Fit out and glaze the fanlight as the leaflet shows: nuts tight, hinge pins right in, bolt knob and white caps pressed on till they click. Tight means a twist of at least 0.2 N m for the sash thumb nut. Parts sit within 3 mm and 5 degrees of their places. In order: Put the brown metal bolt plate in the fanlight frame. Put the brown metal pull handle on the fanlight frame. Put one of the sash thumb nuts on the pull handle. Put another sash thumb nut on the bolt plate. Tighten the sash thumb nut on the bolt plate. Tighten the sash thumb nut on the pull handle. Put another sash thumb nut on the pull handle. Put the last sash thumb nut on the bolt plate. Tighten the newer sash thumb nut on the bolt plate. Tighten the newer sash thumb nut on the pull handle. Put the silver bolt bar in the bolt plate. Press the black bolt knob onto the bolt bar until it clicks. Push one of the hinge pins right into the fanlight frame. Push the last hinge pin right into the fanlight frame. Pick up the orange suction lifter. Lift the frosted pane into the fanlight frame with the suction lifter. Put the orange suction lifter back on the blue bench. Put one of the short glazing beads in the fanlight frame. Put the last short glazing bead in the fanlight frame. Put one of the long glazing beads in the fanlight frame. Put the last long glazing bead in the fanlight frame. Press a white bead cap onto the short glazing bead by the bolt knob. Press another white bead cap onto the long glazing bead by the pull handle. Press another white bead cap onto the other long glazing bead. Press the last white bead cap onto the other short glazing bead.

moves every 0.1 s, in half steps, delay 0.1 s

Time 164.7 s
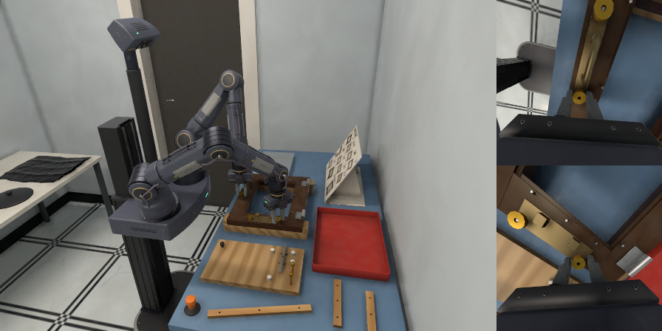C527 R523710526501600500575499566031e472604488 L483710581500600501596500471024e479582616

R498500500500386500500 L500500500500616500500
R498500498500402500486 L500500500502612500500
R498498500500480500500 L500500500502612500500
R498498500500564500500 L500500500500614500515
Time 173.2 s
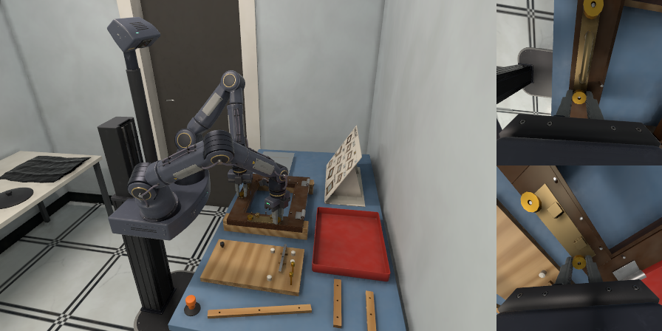C527 R522710526500600500583500556025e472603489 L483710581500600500592500461025e480583617

R500498502500614500506e497486530 L500498500502614500492
L500498500500614500500
R500498500500476500500 L500498500500614500500
R498500498500410500500 L500498500500616500515
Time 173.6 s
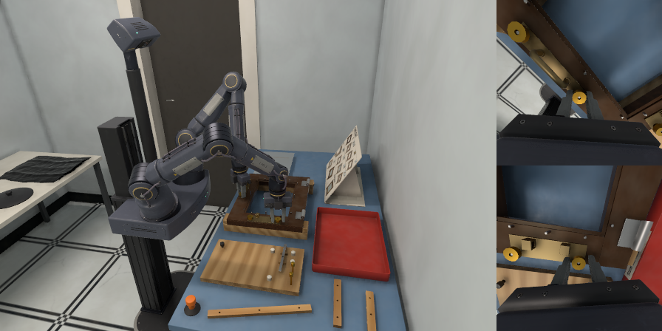C527 R523710526500600500600500502036e472602492 L483710581500600500533500406025e481585622

R496500497500388500500 L500498500500614500507
R496498499500388500500e505522468 L500498500500562500500
R498498500500386500500 L500498498500476498500
R498500500500386500500 L498498498500410498500
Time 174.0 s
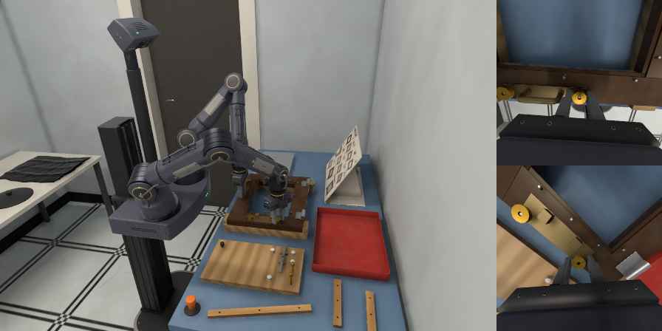C527 R523710526500600500568500573031e472606486 L483710581500600500476500403032e482586624

R498500500500384500500e504526472 L498498500500388500500
R498498500500436500487 L498500500498386500500e496492487
R498498500500524498500 L498500500500384500500
R498498500500590500500 L496500499500386500500
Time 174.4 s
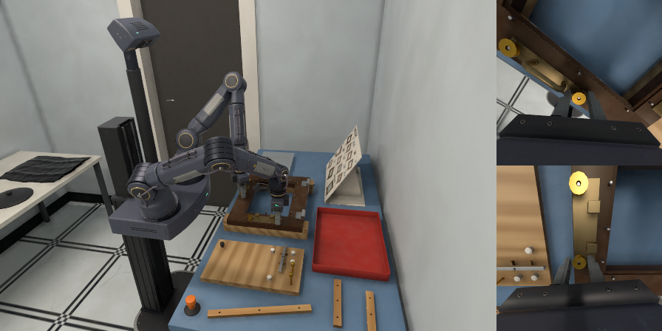C527 R523710526500600500517500598031e473608483 L483710581501600500553500415032e481584620

R498498500500612500500e498482526 L498498500500386498500
R498498500500614500500 L498498500500386498500
R500498500500614498500 L498498500498386500500
R500498502500614498506e498482528 L498500500498386500500
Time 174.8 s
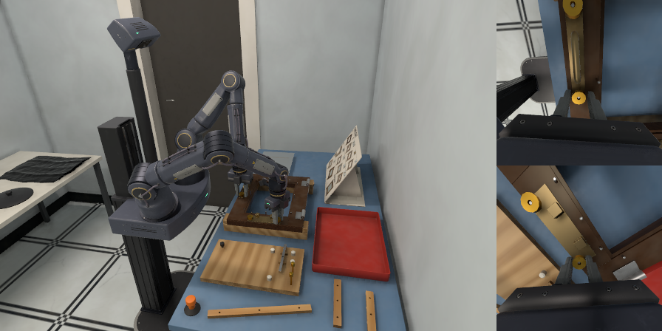C527 R522710526500600500583500555025e472603489 L483710581501600501599499484032e479581614

R500498502500612500500 L498500502500388500500
R500498502502578500500 L498500500500422500486
R500498502500522498500 L498498500500478500500e500502500
R500498500500478498500 L498498500500522500500
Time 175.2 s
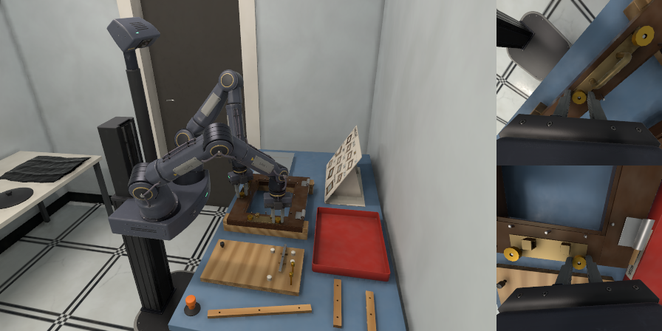C527 R522710526500600500600500493031e472601493 L483710581501600500588499547032e478579610

R498498500500464500500 L498498500500536500500
R498498498500462500500 L498500500500538500500
R498500500500462500500 L498500500500538500500
R498500500500444500500 L498500500500556500500
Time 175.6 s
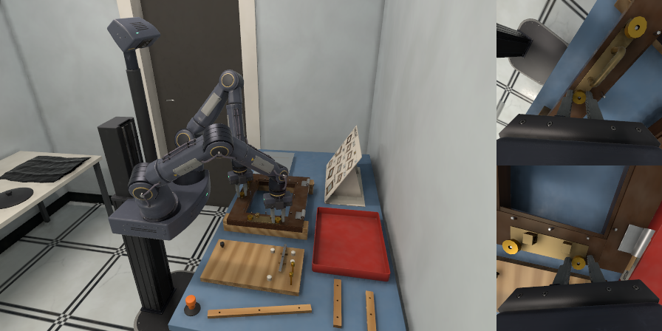C527 R523710526501600500598499519031e472602491 L483710581500600500597499524024e478580613

R498500500500416500500e504518474 L498500500500584500494
R498498500500396500500 L498500500502604500500
R496498499498388500500 L498500500502612500500
R498498500498386500500e505526470 L500500500500616500500
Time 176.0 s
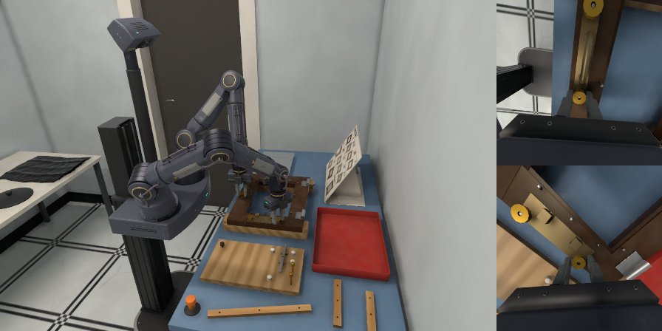C527 R523710526500600500567500574031e472606486 L483710581501600501592500461023e480583617

R498500500500388500500 L500500500500612500500
R498500498500436500487 L500500500502614500500
R498498502500526500500 L500500500502612500500
R498498502500590500500 L500500500500614500515
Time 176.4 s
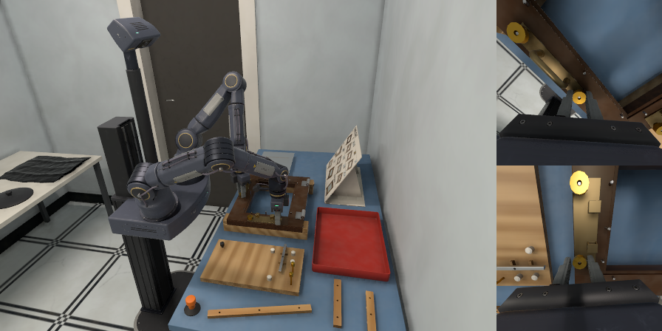C527 R522710526500600500518500598031e473608483 L483710581501600501532500405023e481585622

R500498500500610500500 L500500500500614500508
R498498498500614500500e498484524 L500500500502564500500
R500498500500616498500 L500500498500476500500e504504501
R500498500500616498508 L498500498500410500500
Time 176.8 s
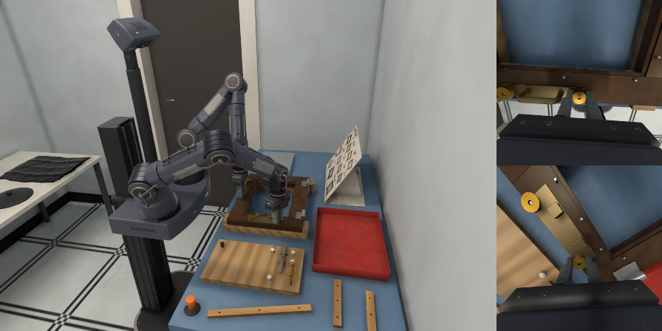C527 R522710526500600500583500556023e472604489 L483710581501600500477501403035e482587624

R500498500500614498500 L498498500500388500500
R500498500500562498500 L498498500500388500500
R500498500500474498500 L498498500500388498500
R500498500500410498500e503518470 L498500500500388498500
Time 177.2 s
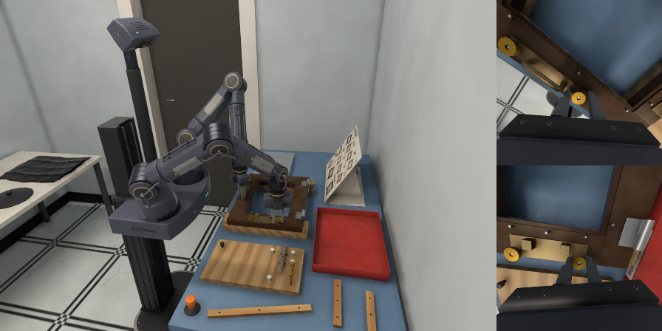C527 R522710526500600500600500502030e472602492 L483710581500600500554500416031e481584620

R498500500500388500500 L496500499498386500500
R498498500500384500500 L496498499498386500500
R498498500500384500500 L498498500500384500500
R496500499500384500500e505524468 L498498500500384500500e496490475
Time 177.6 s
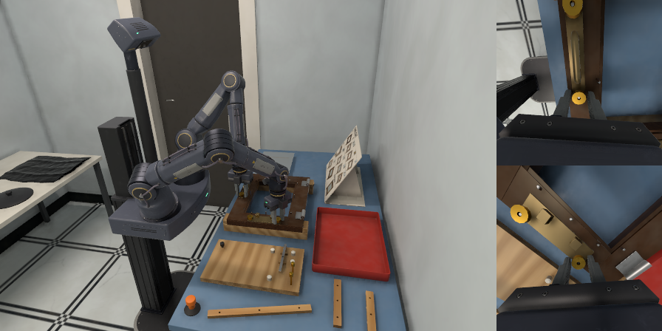C527 R523710526500600500568500574031e472606486 L483710581501600500599499483031e479581615

R498500500500386500500 L498500500500386500500
R498498500498410500500 L498500502500410500500
R498498500500458498500 L498500500500458498500
R498498500500488500500 L498498502500488498500
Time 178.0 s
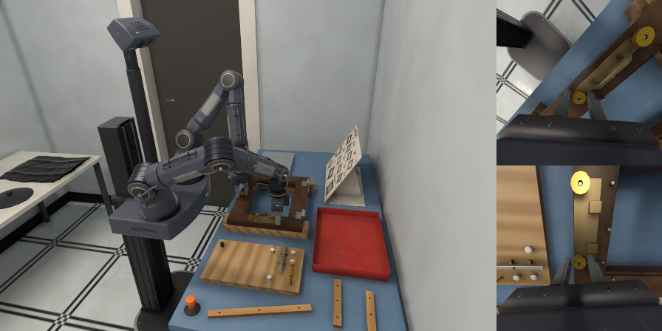C527 R523710526500600500504500600031e473609482 L483710581500600500586499551031e478579610

hold
hold
R498500500500546498486e499496506 L498500500500546500486
R498500500500594498500 L498500498500594500500
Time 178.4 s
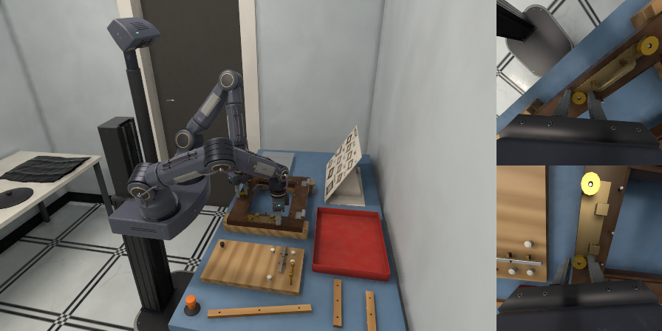C527 R523710526500600500506500600031e473609482 L483710581501600501587499550031e478580611

R498498502500612500500 L498500500502612500500
R498496502502616500500 L498498500502614500500
R498498500502614500500e498484524 L498498502502614500500
R500498502500612500507 L500498502500614500500
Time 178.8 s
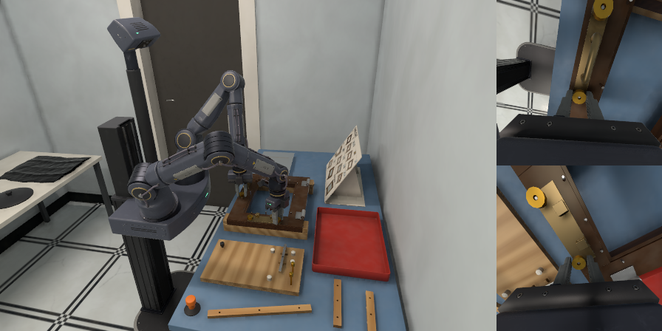C527 R522710526500600500577499563024e472604488 L483710581501600501596499470025e480582617

R500498502500612500500 L500498500502612502492
R500498502500598498500e498486526 L500498500502614500500
R500498500500520500500 L500498500500612500500
R496498497498438500500 L500500500500614500514
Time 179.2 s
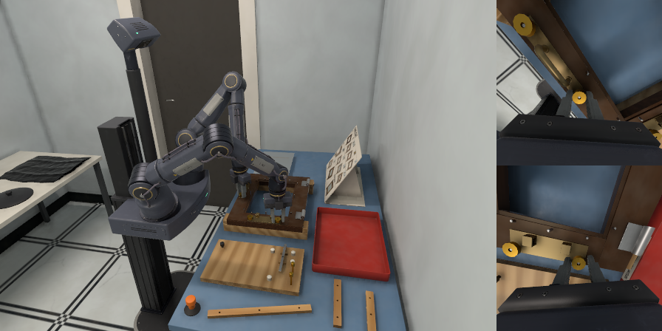C527 R523710526501600500600499497031e472602492 L483710581500600500542500409025e481585621

R498500498498394500500 L500498500500614500506e508516524
R498500500500386500500 L500498500500598500500
R498500500500386500500e506526464 L500498498500522498500
R496498499500384500500 L500498498500438498500
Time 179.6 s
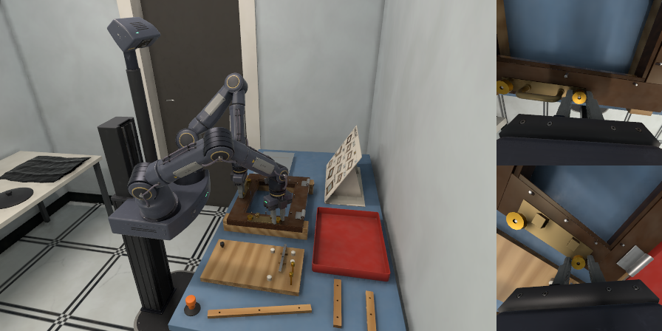C527 R523710526501600500575500566031e472606486 L483710581500600500472500404027e483587625

R498498500500386500500 L498500500500394500500
R498498500500400500487 L498500500500384500500
R498500500498478500500e501510494 L498498500500384500500
R498500500500562500500 L498498500500384500500
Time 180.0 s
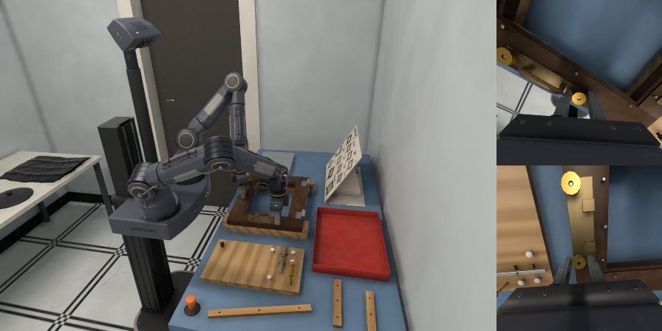C527 R523710526500600500513500599031e473609482 L483710581500600501545500411031e481585620

R498498500500606500500 L496500499498386498500
R498498500500614500500 L498500500500388498500e497490479
R498498502500612500500 L498498500500388500500
R498498502500616500506e498482528 L498498502498384500500
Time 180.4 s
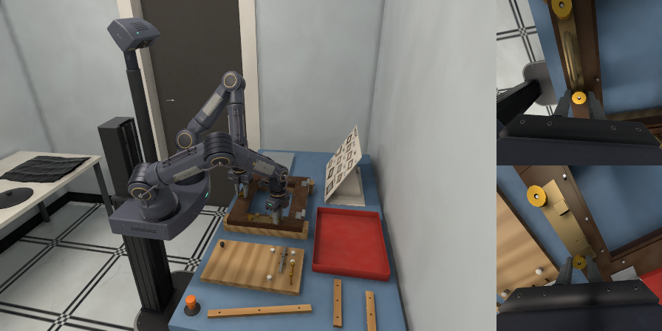C527 R522710526500600500576500564025e472604488 L483710581501600501596500473031e480582616

R500498502500616498500 L498498500498386500500
R500498502500600498500 L498500500500402500487
R500498502500522498500 L498500500500478500500
R498498498500436500500 L498500500500562500500
